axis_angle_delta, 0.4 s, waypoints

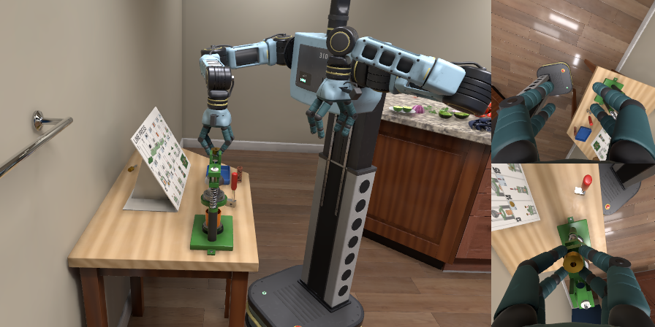R 471 -18 1031, 0 0 -100, -73 68 0, 15, tips 18 -16 131, 19 16 131, -19 15 131, -19 -15 131. L 303 279 1166, -1 0 -100, 98 -18 -1, 54, tips 18 35 131, 19 -35 131, -19 -36 131, -19 35 131. Base. Camera 1007 953 1455, -51 -77 -39, -84 53 6

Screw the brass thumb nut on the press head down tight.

right position: 0.0 0.0 0.0; rotation: 0.00 0.00 1.00 66.9; gripper: 1.5; index: 0.0 0.0 0.0; middle: 0.0 0.0 0.0; ring: 0.0 0.0 0.0
left position: 0.0 0.0 0.0; index: 0.0 0.0 0.0; middle: 0.0 0.1 0.0; ring: 0.0 0.0 0.0
base: 0.0 0.0 0.0
